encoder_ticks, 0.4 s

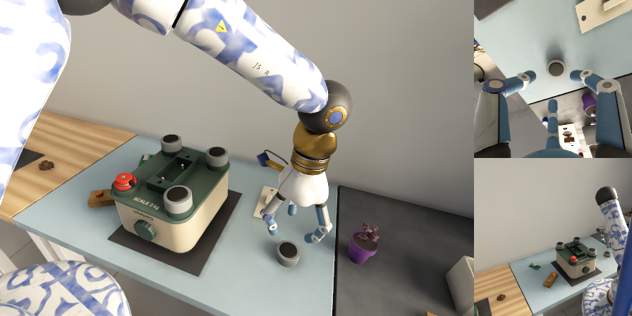R joints -6 37 -46 100 31 57 -9, 475 -214 113, -1 0 -100, 74 -67 -1, 63, tips 0 -39 146, 34 20 147, -34 19 147. Torso joints 542. Base. Camera 133 -267 495, 72 39 -57, 51 -86 5
1979,2468,1530,3185,2396,2697,1948,63,0,-39,146,34,20,147,-34,19,147,542,0,0,2048

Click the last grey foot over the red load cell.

2010,2527,1565,3197,2450,2630,1937,63,0,-39,147,35,20,147,-34,19,147,542,0,0,2048
